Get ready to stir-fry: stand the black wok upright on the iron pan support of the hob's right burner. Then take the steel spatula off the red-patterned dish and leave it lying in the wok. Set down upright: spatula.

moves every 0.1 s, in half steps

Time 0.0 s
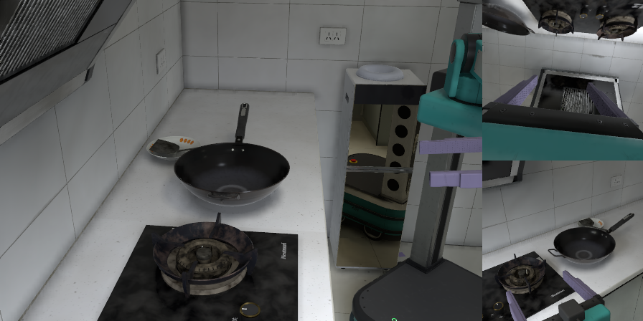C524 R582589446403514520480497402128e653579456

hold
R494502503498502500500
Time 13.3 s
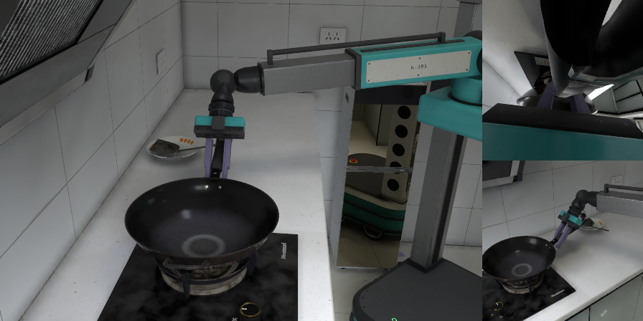C524 R486646531494576436599500490032e515591580

R502504500516500498535
hold
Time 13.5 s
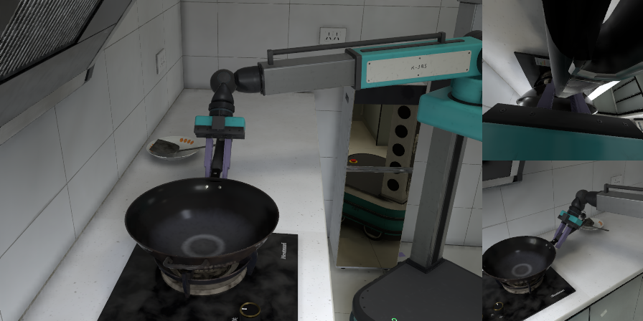C524 R486646532494579439599500490032e515590578

hold
R500502500
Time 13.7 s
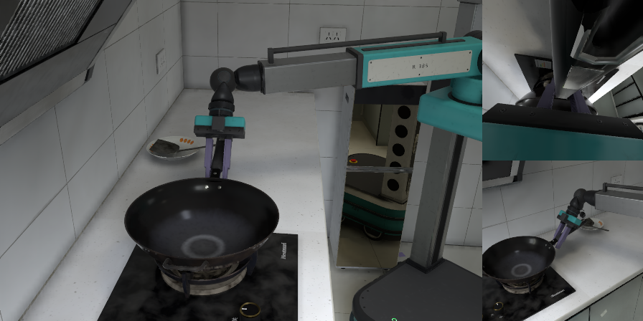C524 R487647531494580441599500489032e515589577

hold
hold
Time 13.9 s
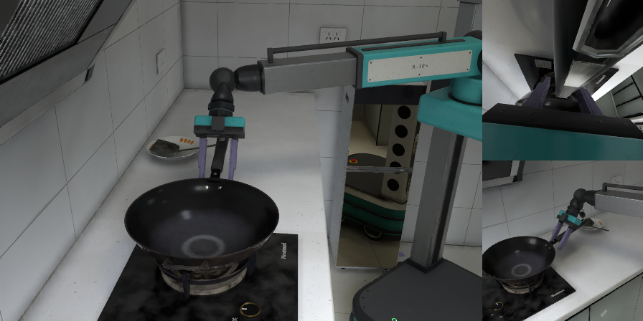C524 R486647531494580441599500490063e515589577

R500500500
R500492502
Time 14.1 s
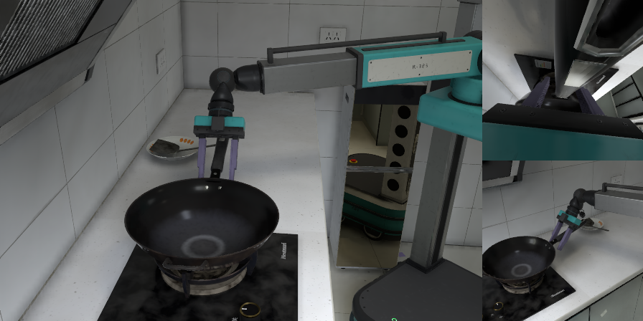C524 R486647531494580441599499490067e515589577

R500480502
R500462502
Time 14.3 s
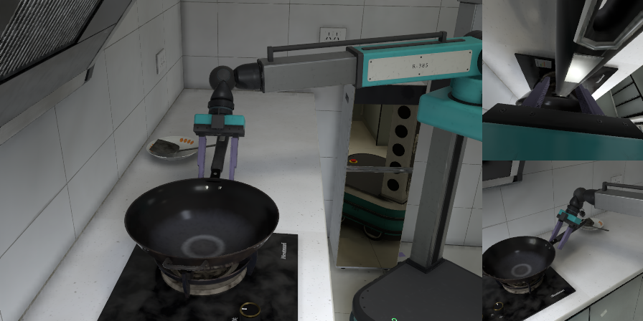C524 R487645531494581441599499490067e515587577

R500444502
R501420504
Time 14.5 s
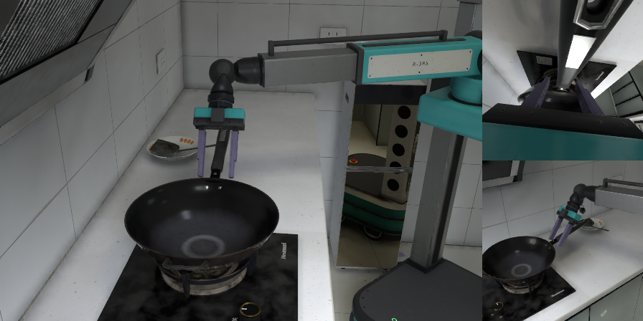C524 R486639532494581441599499490067e515582577

R501404508
R497392521505496505500
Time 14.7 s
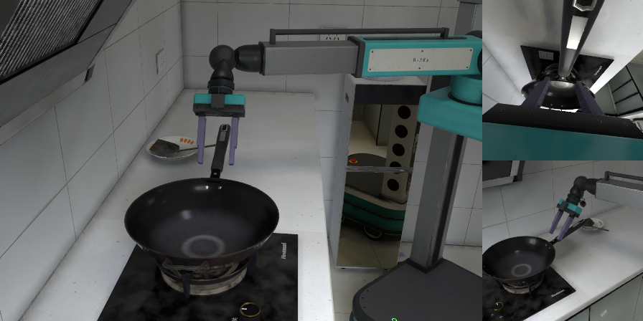C524 R487629532494581441599499490067e515573577

R492396538512490514500
R485430561522482523500
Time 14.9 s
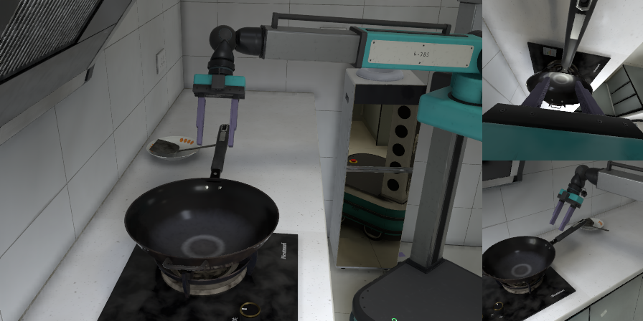C524 R486621535493582443600502491067e516563579

R480468582529478532500
R478492591532474536500
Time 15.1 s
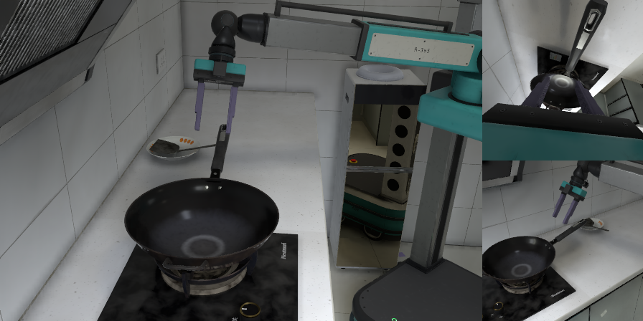C524 R484614542489586450599512499067e517557581

R478500592532474537500
R476502593534474537500
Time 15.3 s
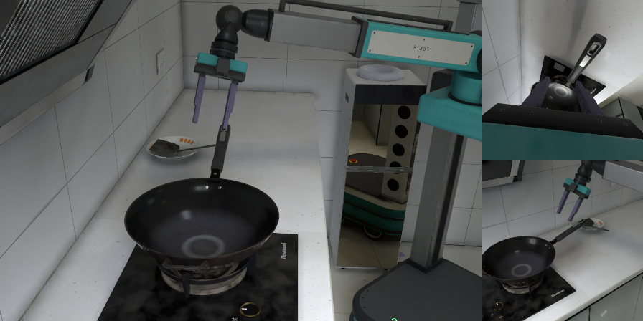C524 R481614554479589460595528514067e520555585

R476502593534474537500
R476504595534474535500
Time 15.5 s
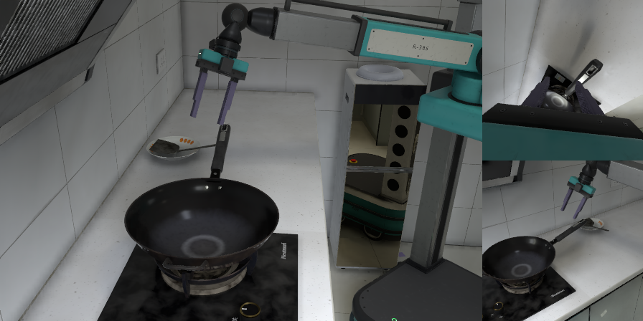C524 R479614564470590469588538527067e524555588

R479508596536474535500
R483516598537472533500
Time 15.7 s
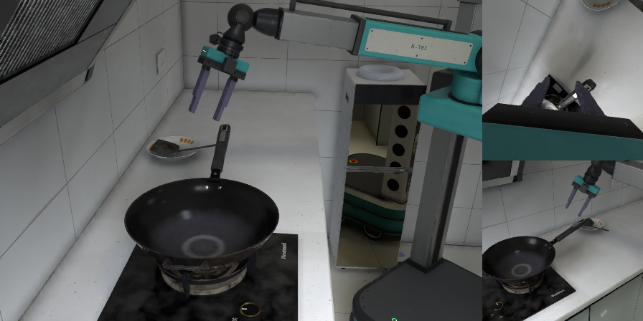C524 R476615574461589477580545540067e528556592

R489522601537470529500
R492530606538468524500
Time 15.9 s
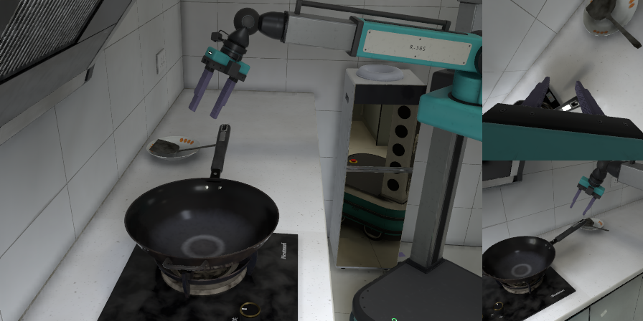C524 R475617585454587484569547555067e532559597

R497540608540466522500
R503550607542466520500
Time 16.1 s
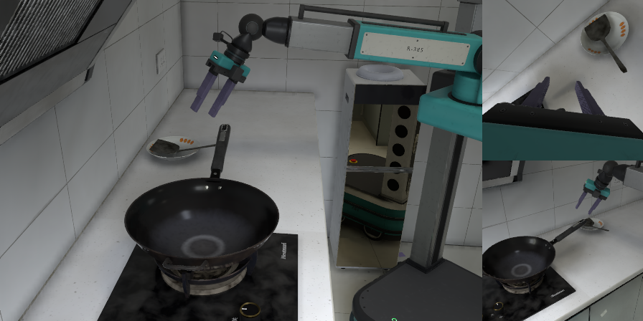C524 R475620593450586488561545566067e535564603

R507558608541466516500
R511566608542468510500
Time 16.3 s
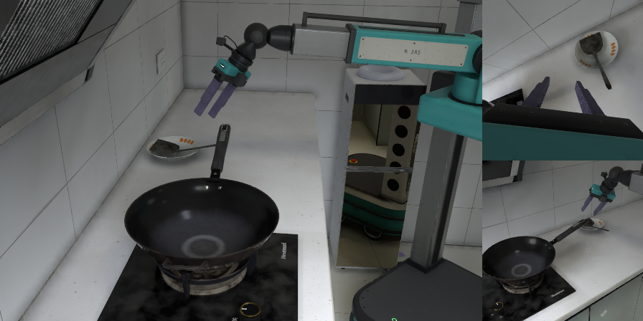C524 R475627607444583495546536581067e539571609

R514570605541470506500
R517568597539472504500
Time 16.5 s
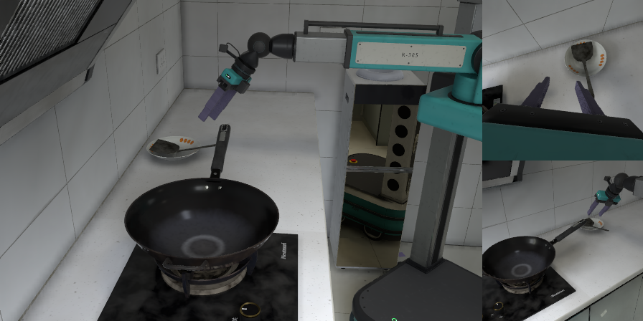C524 R476635619442582501535524591067e542578615

R518564586535476503500
R515554569528480500500
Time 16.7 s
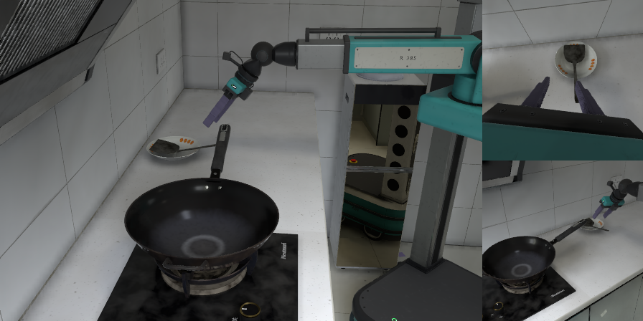C524 R478642628441580506526512596067e544584620

R510542553522484499500
R508526535514490500500
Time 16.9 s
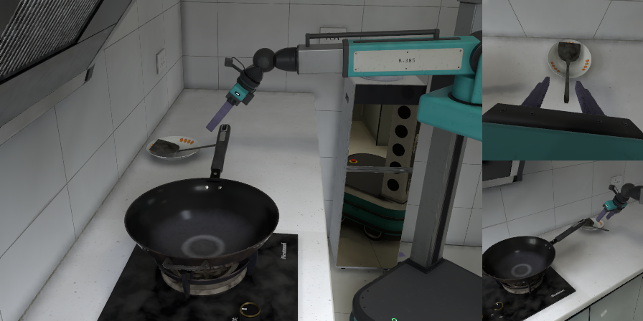C524 R479645633440580508521506598067e545588624

R505514521508496501500
R504506510504498499500
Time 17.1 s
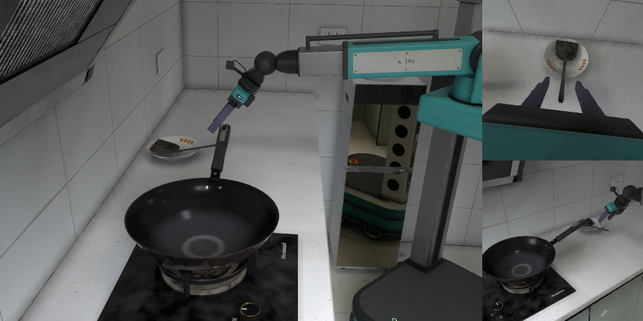C524 R480648636440579510518502598067e546590625

R501504504
R500502502502500500500
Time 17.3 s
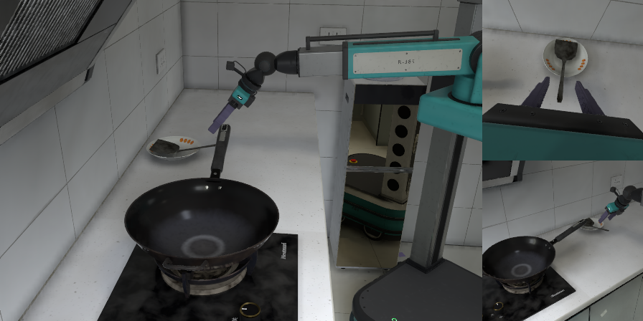C524 R480648637440579510517500599067e546590625

hold
R500500498
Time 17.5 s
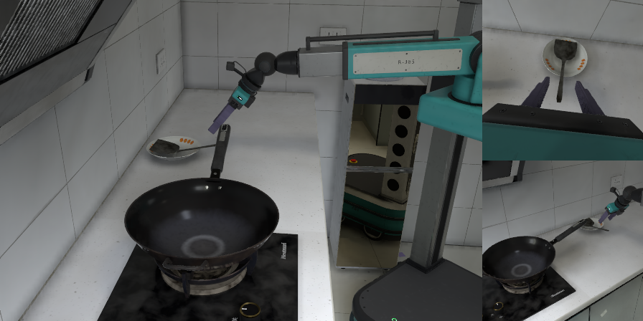C524 R480648637440579511517500599067e546591625

hold
hold
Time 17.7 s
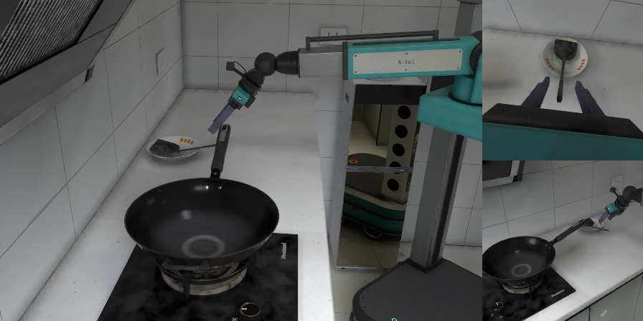C524 R480649637440579511517500598067e546591625

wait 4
R500502500
hold
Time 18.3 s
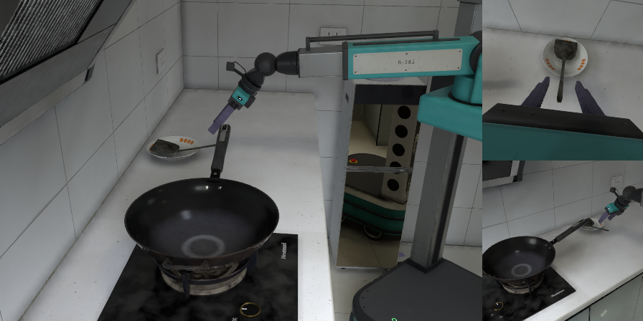C524 R480649637440579511517500598067e546591625

hold
hold
R496506501500500500497
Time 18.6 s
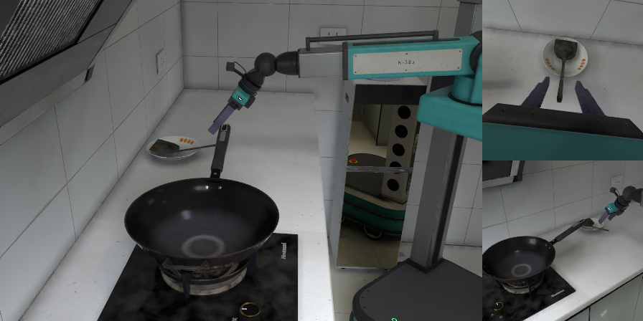C524 R480649637440579511517500598067e546591625

R492516501
R486534502
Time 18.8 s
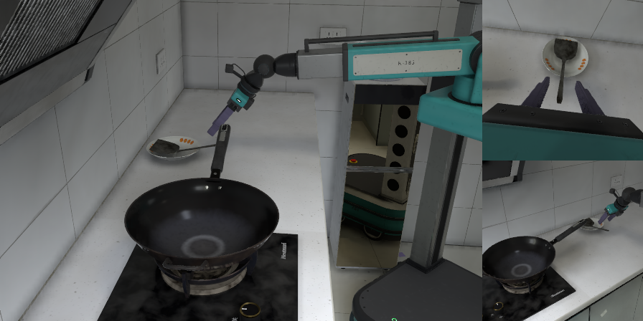C524 R479650637440579511517500598067e546592625

R480548503
R476554504500500500482
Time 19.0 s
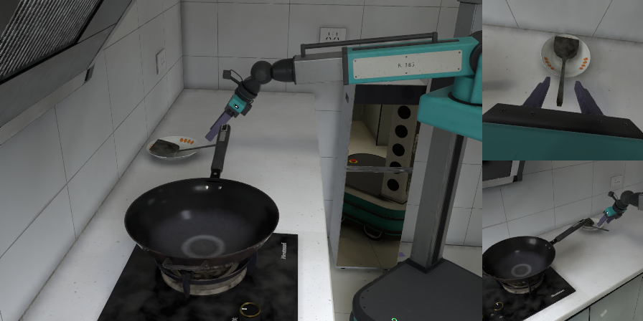C524 R477657637440579511517500598054e544596626

R476554504
R478544503
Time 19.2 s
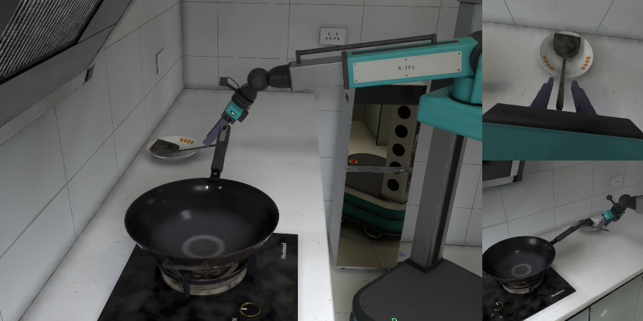C524 R475661638440579511517500598046e541601626

R480536503
R482526503
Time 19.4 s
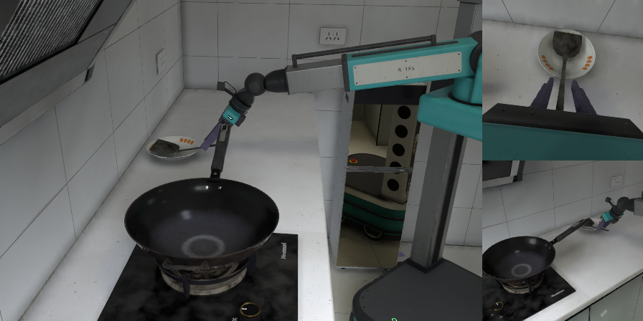C524 R473665638440579511517500598046e539605626

R486518502
R494508501
